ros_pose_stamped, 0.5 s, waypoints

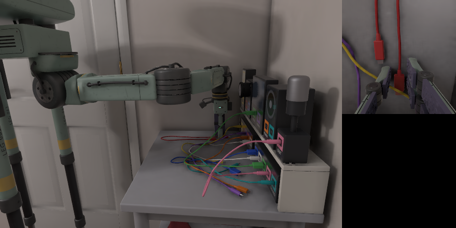R 737 279 24, 2 0 -100, 0 100 0, 23. Base. Camera 659 -620 350, -14 96 -26, 99 13 -4
pose: {position: {x: 0.7369, y: 0.2790, z: 0.0241}, orientation: {x: -0.002, y: 1.000, z: -0.002, w: 0.009}}
gripper: {position: 0.0229}
base: {forward: 0.0000, left: 0.0000, turn_left: 0.000}

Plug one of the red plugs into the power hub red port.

pose: {position: {x: 0.7389, y: 0.2792, z: 0.0181}, orientation: {x: -0.002, y: 0.999, z: 0.000, w: 0.042}}
base: {forward: -0.0003, left: 0.0001, turn_left: 0.000}
